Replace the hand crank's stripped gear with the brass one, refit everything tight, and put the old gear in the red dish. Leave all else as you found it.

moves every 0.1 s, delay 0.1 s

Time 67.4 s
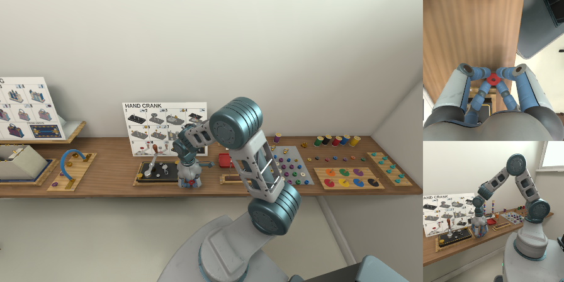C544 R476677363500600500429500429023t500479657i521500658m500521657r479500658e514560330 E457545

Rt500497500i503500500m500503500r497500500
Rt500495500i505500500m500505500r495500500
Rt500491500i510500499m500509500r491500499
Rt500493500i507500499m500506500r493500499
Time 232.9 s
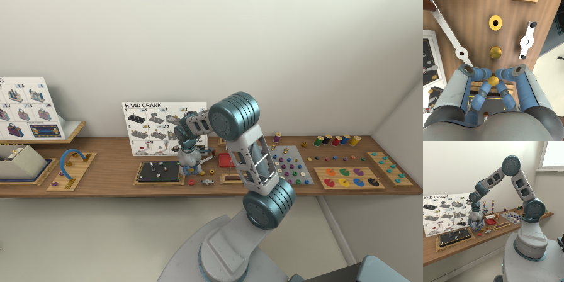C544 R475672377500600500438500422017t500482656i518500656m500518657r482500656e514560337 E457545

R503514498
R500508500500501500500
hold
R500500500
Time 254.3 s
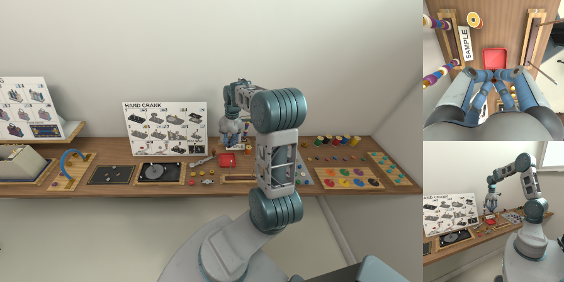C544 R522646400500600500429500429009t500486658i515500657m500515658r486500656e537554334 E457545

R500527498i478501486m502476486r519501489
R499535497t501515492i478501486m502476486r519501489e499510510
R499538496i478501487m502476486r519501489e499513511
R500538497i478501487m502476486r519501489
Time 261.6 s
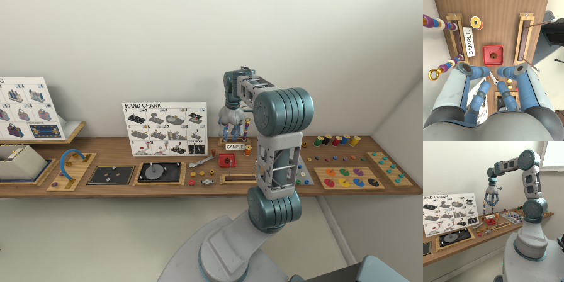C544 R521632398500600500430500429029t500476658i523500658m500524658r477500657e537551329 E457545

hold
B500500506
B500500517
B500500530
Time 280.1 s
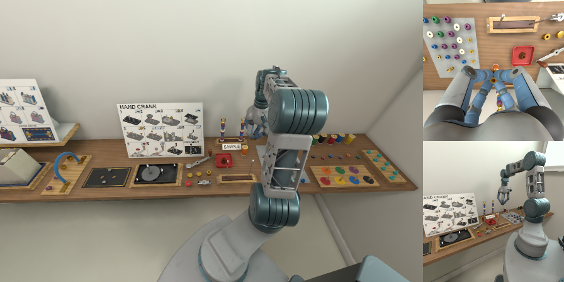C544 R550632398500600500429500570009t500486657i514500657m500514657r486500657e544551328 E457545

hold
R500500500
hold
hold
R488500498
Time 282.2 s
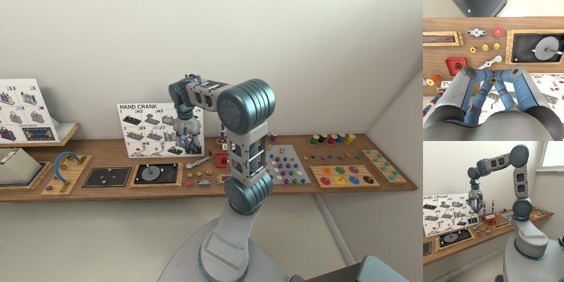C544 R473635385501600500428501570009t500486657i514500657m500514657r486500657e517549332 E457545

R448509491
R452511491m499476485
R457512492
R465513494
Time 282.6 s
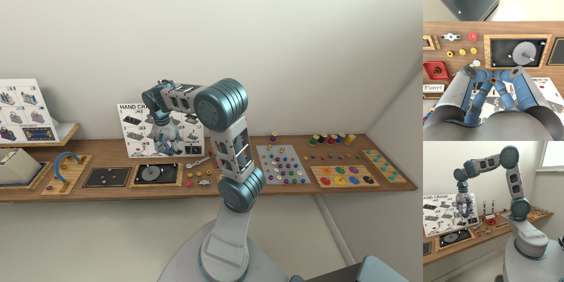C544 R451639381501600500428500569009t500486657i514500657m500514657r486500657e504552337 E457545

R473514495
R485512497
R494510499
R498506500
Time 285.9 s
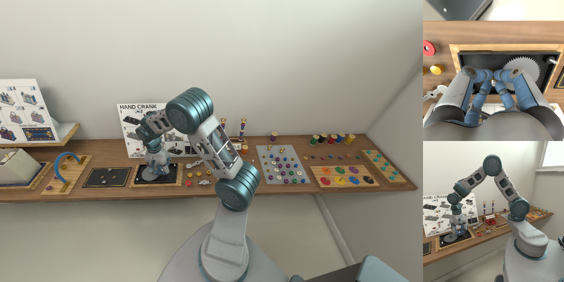C544 R439672376500600500428500569009t500486657i514500657m500514657r486500657e486561345 E457545

Rt500504498i494500497m500494497r506500497
Rt500499500i501500500m500501500r499500500
Rt500497500i503500500m500503500r497500500
Rt500495500i505500500m500505500r495500500
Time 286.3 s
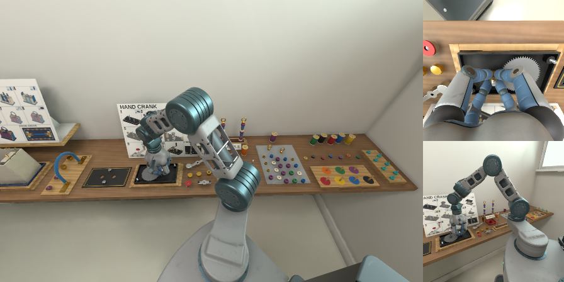C544 R439672376500600500428500569012t500484657i516500657m500515658r484500657e486561345 E457545

Rt500492500i508500500m500509500r492500500
R500500500t500494500i506500500m500507500r494500500
Rt500497500m500504500
hold
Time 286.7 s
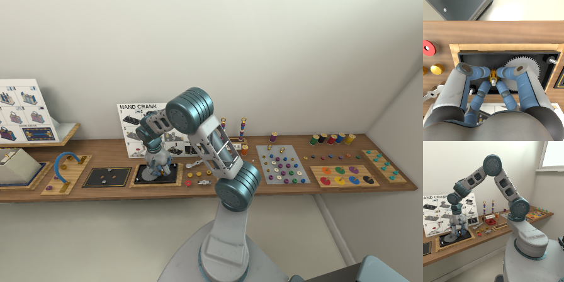C544 R439672376500600500428500569028t500476657i523500657m500523658r477500657e486561345 E457545

hold
R500492500
R500484500
R500475500
R500471500
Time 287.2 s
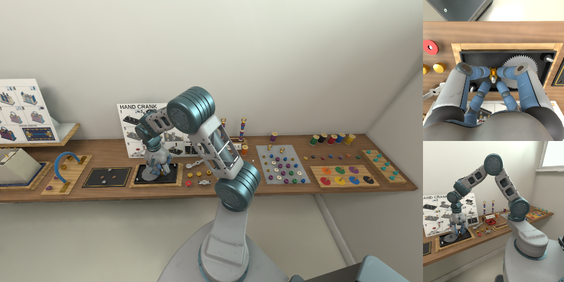C544 R439668376500600500428500569028t500476657i523500657m500524658r477500657e488560344 E457545

R500470500
R500473500
R500478500
R500483500
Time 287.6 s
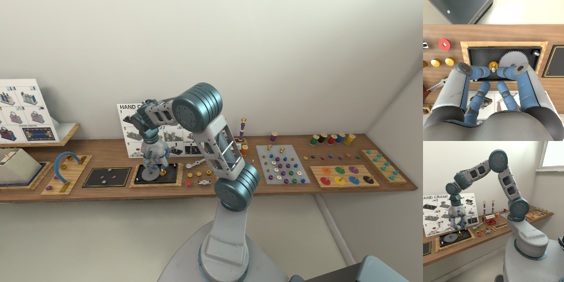C544 R439656376500600500428500569028t500476657i523500657m500524658r477500657e492556341 E457545

R500491500
hold
hold
hold
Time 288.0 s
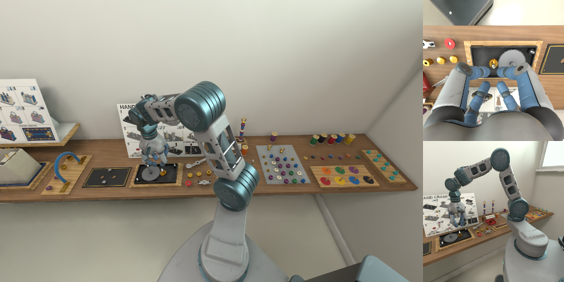C544 R439652376500600500428500569028t500476657i523500657m500524658r477500657e493555340 E457545

hold
Rt500497502i505500502m500503501r494500502
Rt500480506i522500506m500520505r474500507
Rt500456506i567500501m500545506r444500504
Rt500442499i588500484m500559500r422500490
Rt500453494i572500476m500550495r435500482
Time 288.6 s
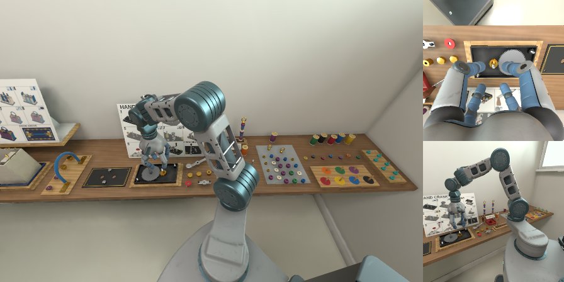C544 R439652376500600500428500569053t500463662i537500662m500535661r461500662e493555340 E457545

Rm500530493r454500477
Ri516500488r476500484
Ri507500494r486500489
Rr494500495
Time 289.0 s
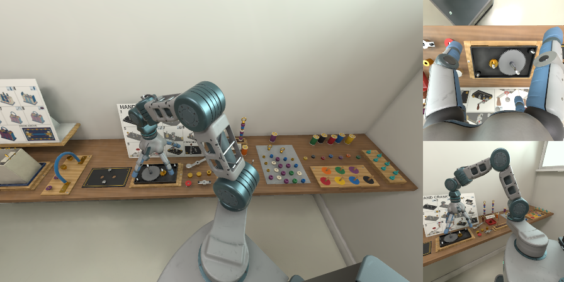C544 R440652376500600500428500569160t500408658i620500642m500592658r382500643e493555340 E457545

R493500500500502500500t500511500i502500498m500488500
R482500499500505500500
R469500499500509500500t500510499m500489499
R458500499500513500500t500510499m500490499
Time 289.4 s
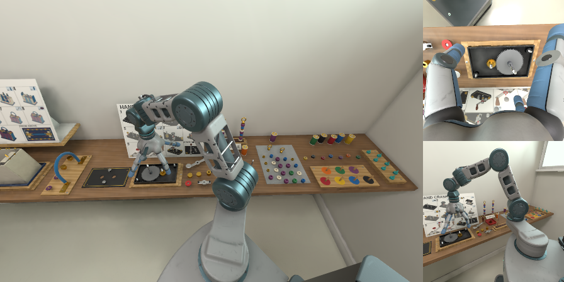C544 R436652376500600500430500571148t500416658i623500639m500584658r376500638e490556341 E457545

R451501499500516500500t500511500m500489500
R447502498500517500500t500512500m500488500
R446502498500517500500t500512500m500488500
R446502498501517501500t500501500m500499500
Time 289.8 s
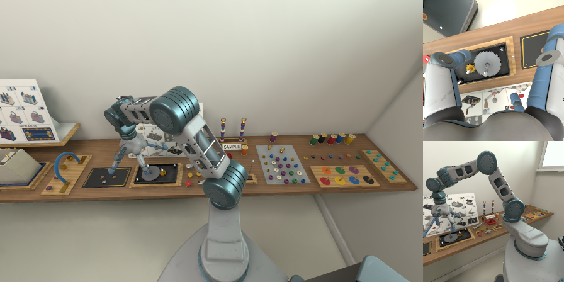C544 R416652376501600499448501585123t500430658i624500639m500571658r376500638e475561344 E457545

R447503498501517501500t500505500i499500500m500492500r501500501
R447503498501516501500t500505500i500500499m500495500r500500499
R448504499500516501500t500505500i501500499e457526502
R449505498500516501500t500504500i501500500m500494500r500500499e457529501
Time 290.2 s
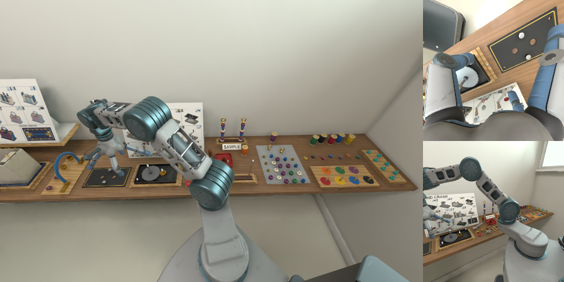C544 R393653375501600500471500596106t500437658i623500639m500563658r377500639e455569345 E457545

R455506499501514501500t500510499i498500502m500484499r502500502
R462507498501511501500t500501500i500500501m500499500r501500501
R472507499501508500500t500497500m500504500
R483507500501506500500r498500499
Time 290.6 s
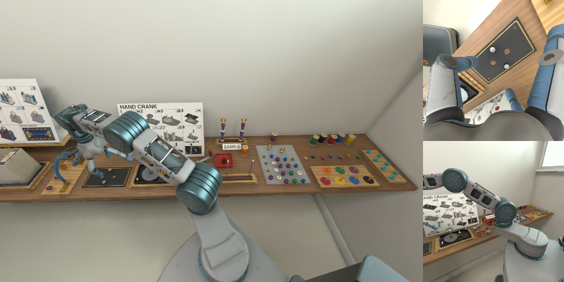C544 R374656375500600499492501600089t500445657i623500639m500553657r378500639e438580344 E457545

R491506500r499500499
R497503501500501501500r499500499
R499501500
hold
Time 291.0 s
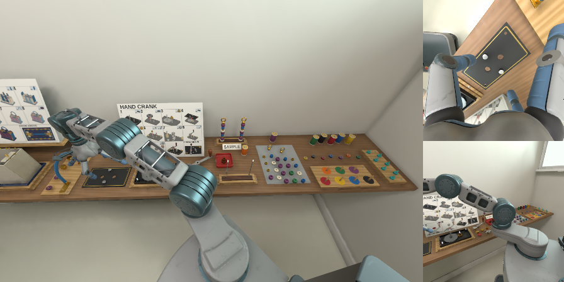C544 R369658375501600500498500600101t500440657i624500638m500560657r377500638e433585344 E457545

hold
hold
hold
hold
R500510500
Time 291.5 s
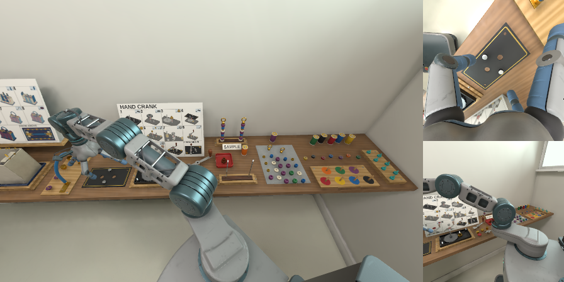C544 R369658375500600500498500600101t500440657i624500638m500560657r376500638e433585344 E457545

R500522500
R500531500
R500533500
R500530500
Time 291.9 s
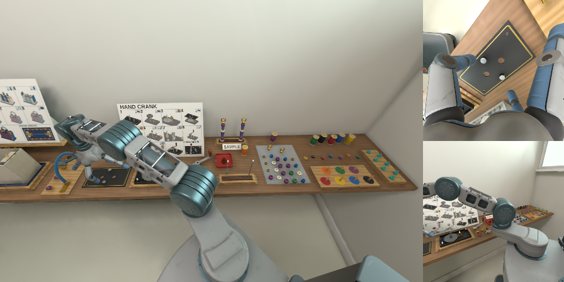C544 R369668375500600500498500600101t500440657i624500638m500560657r376500638e432587344 E457545

R500525500
R500518500
R500512500
R500506500
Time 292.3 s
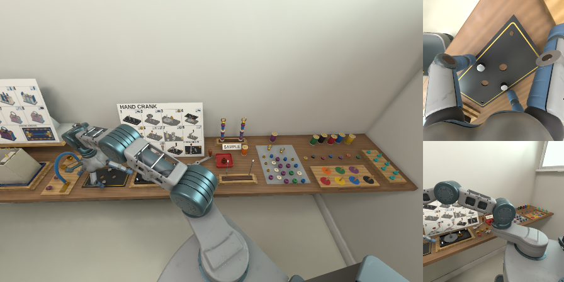C544 R369678374500600500498500600101t500440657i624500638m500560657r376500638e431592345 E457545

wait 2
Rt500505500m500495500
hold
Rt500505500m500495500
Rt500505500m500495500
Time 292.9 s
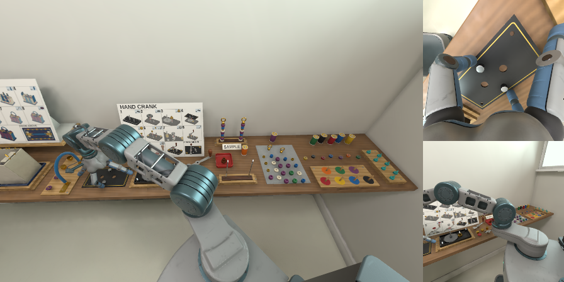C544 R369678375500600500498500600096t500443657i624500638m500558657r376500638e431592345 E457545

Rt500505500m500495500
Rt500505500m500495500
Rt500500501m500495500
Rm500495500
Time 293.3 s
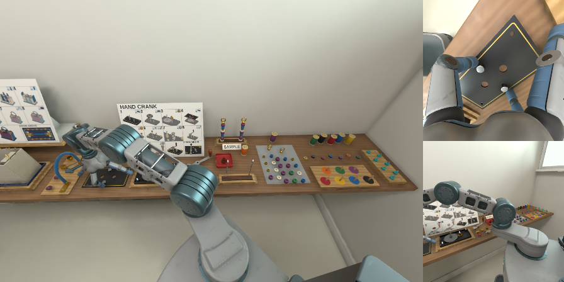C544 R368678374500600500497500600090t500446657i624500638m500555657r376500638e431592345 E457545

Rt500499500m500495500
Rt500503499m500496500
Rt500510498i498500502m500488498r502500502
Rt500515497i494500505m500479496r505500504
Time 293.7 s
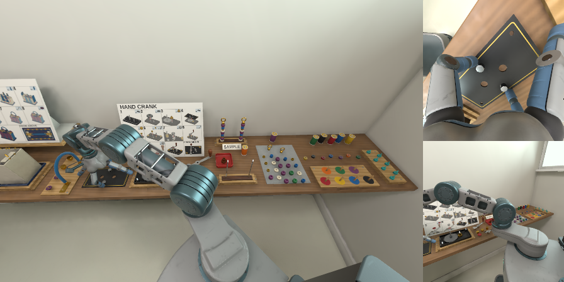C544 R368678375500600500498500600090t500445657i624500638m500554657r376500638e431592345 E457545

Rt500517497i493500506m500476495r507500506
Ri493500506r507500505
Ri493500505r507500505
Ri493500505r507500505
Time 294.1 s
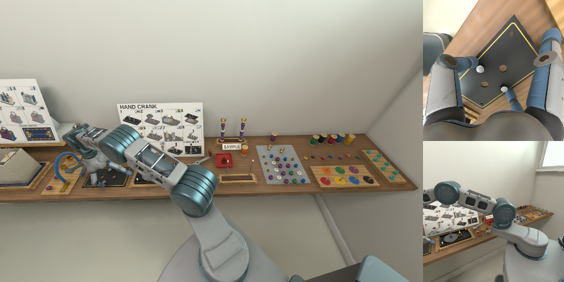C544 R368678374500600500498500600090t500445657i616500645m500554657r384500644e431592345 E457545

Ri493500505r506500504
R501499501i493500505r506500504
R501494501i493500504r506500504
R502483500500500500500i496500502r505500503e506494500
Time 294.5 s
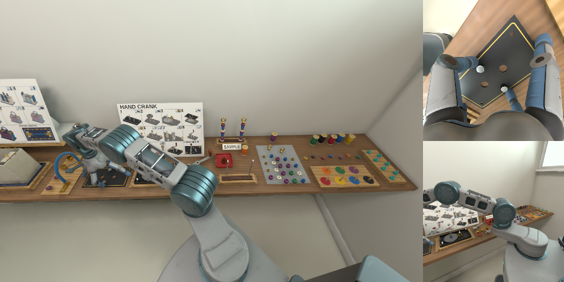C544 R369678374500600500498500600090t500445657i608500651m500554657r391500649e431592345 E457545

R505470500i498500501r505500503
R513461501i496500502r505500503
R523460501
R534462501i496500502r505500503
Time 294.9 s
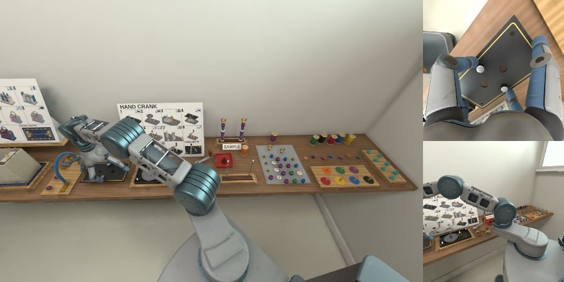C544 R372667375500600500497500600090t500445657i604500653m500554657r396500652e435586345 E457545

R543467501i497500502r505500503
R548473501
R551479501
R553484502i500500499
